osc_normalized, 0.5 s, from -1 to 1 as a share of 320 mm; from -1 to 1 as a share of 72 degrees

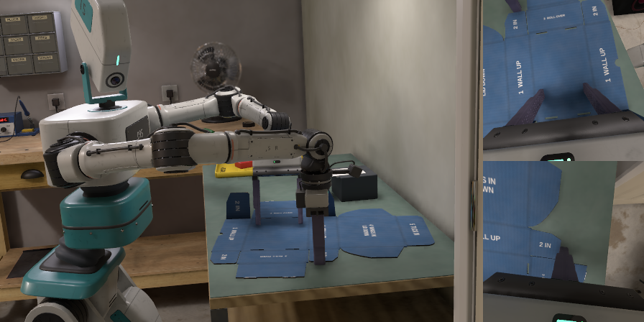R 601 -244 14, 0 0 -100, 1 -100 0, 0. L 494 16 18, 0 -35 -94, -100 -1 0, 100. Base. Camera 625 -1552 548, -14 96 -23, 99 12 -7

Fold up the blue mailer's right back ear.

[-0.002, 0.088, 0.137, 0.133, 0.002, -0.001, 1.00, 0.000, 0.000, 0.000, 0.000, 0.000, 0.000, -0.56, 0.000, 0.000, -0.001]
